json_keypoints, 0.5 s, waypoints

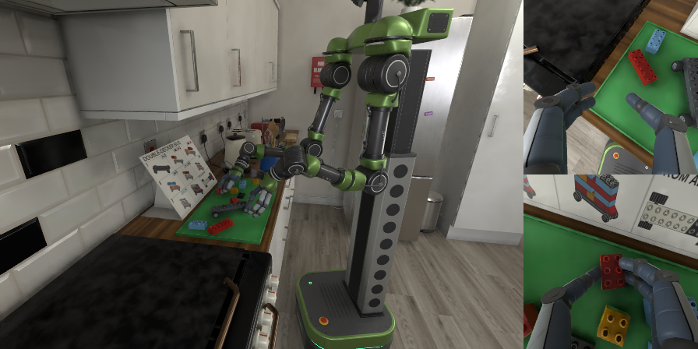R 659 -88 939, 63 -3 -77, 12 -99 13, 23, tips 0 -19 144, 12 20 146, -12 22 147. L 528 281 1023, 58 22 -78, 24 -97 -9, 42, tips 0 31 145, 12 -29 147, -12 -29 147. Base. Camera 557 1092 1460, -8 -93 -35, -100 8 0
{"right": {"points": [582.4, -84.6, 1031.6, 656.1, -66.4, 936.2, 661.1, -109.0, 941.7], "thumb": [0.0, -19.3, 143.8], "index": [11.5, 19.7, 145.6], "middle": [-11.5, 22.1, 146.6]}, "left": {"points": [458.7, 255.0, 1117.5, 536.0, 250.7, 1020.6, 521.0, 311.1, 1026.2], "thumb": [0.0, 30.6, 145.4], "index": [11.5, -28.9, 146.6], "middle": [-11.5, -28.9, 146.6]}, "base": [0.0, 0.0, 0.000]}

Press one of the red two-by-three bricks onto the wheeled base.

{"right": {"points": [581.4, -53.9, 1046.7, 656.9, -41.9, 953.1, 660.7, -69.4, 956.8], "thumb": [0.0, 5.0, 132.4], "index": [11.5, 1.2, 138.2], "middle": [-11.5, -2.3, 136.6]}, "left": {"points": [458.7, 254.9, 1117.5, 536.1, 250.4, 1020.6, 521.0, 311.3, 1026.2], "thumb": [0.0, 30.9, 145.5], "index": [11.5, -29.3, 146.7], "middle": [-11.5, -29.3, 146.7]}, "base": [-0.1, -0.1, 0.000]}
